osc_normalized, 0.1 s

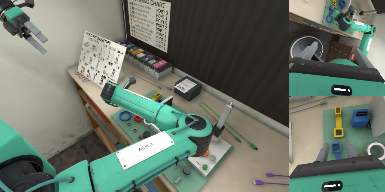R 607 -120 65, 65 -18 -74, -25 -97 1, 47. L 406 147 406, 13 -64 -76, -17 -77 62, 110. Camera 132 -470 651, 62 40 -68, 52 -85 -3

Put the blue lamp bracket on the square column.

[0.000, 0.002, -0.003, 0.013, 0.002, 0.008, 0.14, -0.002, -0.002, 0.001, 0.000, 0.000, 0.000, -1.00]
